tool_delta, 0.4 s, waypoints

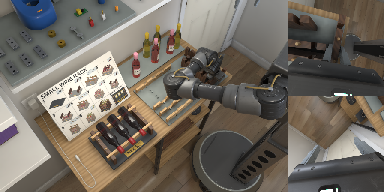R 594 925 1219, 0 100 0, -99 0 -15, 110. L 416 1149 864, 33 90 28, 66 0 -75, 24. Base. Camera 1216, 0 84 54, 100 0 0

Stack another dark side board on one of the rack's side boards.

R500500500 L498499505501501500476 B500500500
